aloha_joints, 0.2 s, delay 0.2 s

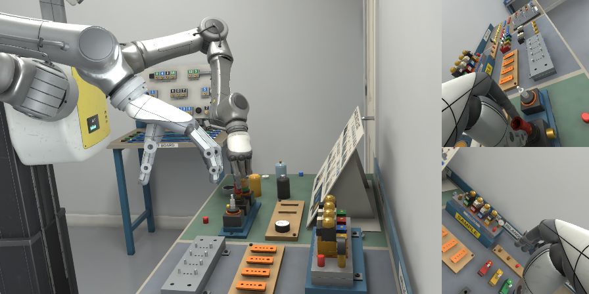R joints 65 125 -73 126 -86 40 -156, 422 -448 306, 0 0 -100, 100 0 0, 104, tips 9 -10 133, 25 112 135, 7 113 135, -11 113 131. L joints 94 55 -127 124 24 -8 56, 489 68 113, 0 -2 -100, -17 98 -2, 8, tips 16 -34 134, 17 -68 135, 7 -49 67, -11 -46 60. Torso joints 811. Base. Camera 570 -1200 535, -9 97 -24, 99 8 -8
[1.649, 0.960, -2.211, 2.170, 0.418, -0.145, 0.978, 0.07, 0.016, -0.034, 0.134, 0.017, -0.068, 0.135, 0.007, -0.049, 0.067, -0.011, -0.046, 0.060, 1.130, 2.181, -1.273, 2.197, -1.497, 0.691, -2.730, 1.00, 0.009, -0.010, 0.133, 0.025, 0.112, 0.135, 0.007, 0.113, 0.135, -0.011, 0.113, 0.131, 0.811, 0.000, 0.000, 0.000]

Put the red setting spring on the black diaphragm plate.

[1.621, 0.955, -2.198, 2.161, 0.408, -0.154, 0.973, 0.00, 0.017, -0.045, 0.131, 0.018, -0.057, 0.132, 0.007, -0.048, 0.068, -0.011, -0.047, 0.060, 1.130, 2.181, -1.273, 2.197, -1.497, 0.691, -2.730, 1.00, 0.009, -0.010, 0.133, 0.025, 0.112, 0.135, 0.007, 0.113, 0.135, -0.011, 0.113, 0.131, 0.811, 0.000, 0.000, 0.000]
